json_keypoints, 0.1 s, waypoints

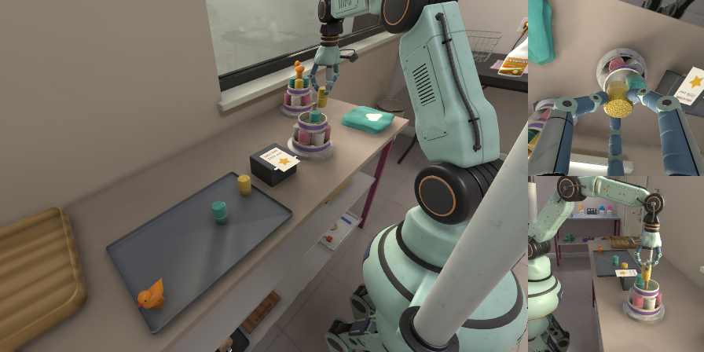R 500 -291 260, -1 0 -100, 28 96 0, 34, tips 0 -21 146, 24 12 146, -24 12 146. Base. Camera 9 504 595, 56 -52 -64, -71 -71 -5
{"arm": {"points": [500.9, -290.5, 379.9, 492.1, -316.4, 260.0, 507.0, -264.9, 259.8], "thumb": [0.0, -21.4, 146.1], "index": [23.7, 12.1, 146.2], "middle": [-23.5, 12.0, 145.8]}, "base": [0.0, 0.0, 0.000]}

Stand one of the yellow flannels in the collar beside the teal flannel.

{"arm": {"points": [500.9, -290.5, 359.9, 494.2, -309.1, 240.0, 504.9, -272.2, 239.8], "thumb": [0.0, -11.5, 142.1], "index": [14.7, 5.0, 142.6], "middle": [-14.1, 5.1, 141.8]}, "base": [0.3, -0.1, 0.000]}
